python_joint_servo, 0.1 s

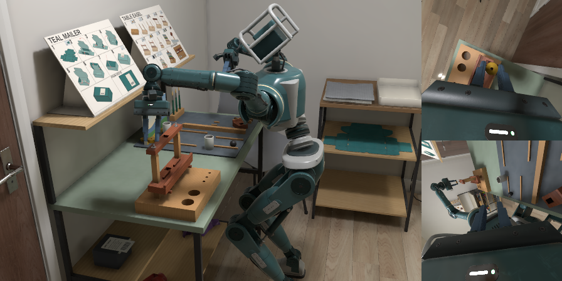R joints 86 83 -56 129 -34 65 49, 300 -156 278, 1 87 -50, 1 -50 -87, 24. L joints 7 123 -7 79 -82 95 -94, 322 656 275, -7 40 -92, 98 19 1, 26. Torso joints 279. Base. Camera -276 1877 835, 28 -87 -39, -95 -30 -3
right.servo_j([1.496, 1.441, -0.986, 2.250, -0.588, 1.132, 0.855])
right.gripper.move(0.024)
left.servo_j([0.114, 2.141, -0.117, 1.381, -1.430, 1.658, -1.645])
left.gripper.move(0.026)
torso.move(0.279)
base.move(0.000, 0.000, 0.000)

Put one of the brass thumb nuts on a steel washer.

left.servo_j([0.115, 2.150, -0.116, 1.402, -1.429, 1.664, -1.630])
left.gripper.move(0.000)
